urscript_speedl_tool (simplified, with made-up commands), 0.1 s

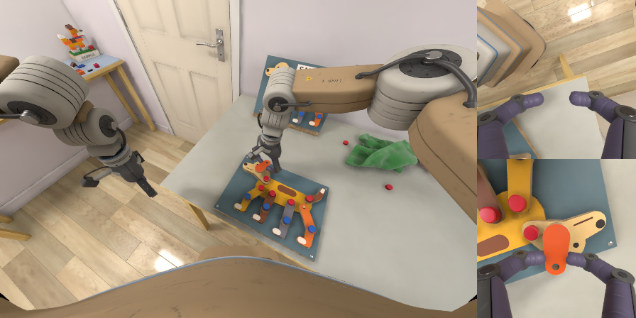R 96 493 331, 0 100 0, -61 0 79, 22, tips 0 -20 129, 0 18 130. L -268 431 216, 0 100 0, -71 0 70, 31, tips 0 24 130, 0 -23 131. Base. Head 0 53. Camera 554, 0 80 59, 100 0 0

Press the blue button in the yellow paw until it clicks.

right: speedl(in_tool([0.005, 0.005, 0.000, 0.00, 0.00, 0.00]), a=5)
right: rq_move(241)
right: set_thumb([0.000, 0.000, 0.000])
right: set_index([0.000, 0.000, 0.000])
left: speedl(in_tool([0.005, 0.006, 0.003, 0.00, 0.00, 0.00]), a=5)
left: rq_move(192)
left: set_thumb([0.000, 0.000, 0.000])
left: set_index([0.000, 0.000, 0.000])
set_base([-0.001, -0.001, -0.01])
set_head([0.00, 0.00])
